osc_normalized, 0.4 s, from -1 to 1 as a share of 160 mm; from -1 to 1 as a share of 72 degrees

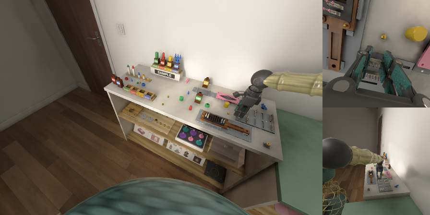R 702 -370 46, 1 0 -100, 94 -34 1, 27. Base. Head 10 45. Camera 130 12 592, 69 12 -71, 17 -99 0

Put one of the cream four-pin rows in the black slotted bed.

[-0.188, 0.392, 0.189, 0.000, 0.000, 0.000, 0.66, 0.000, 0.000, 0.000, 0.000, 0.000]
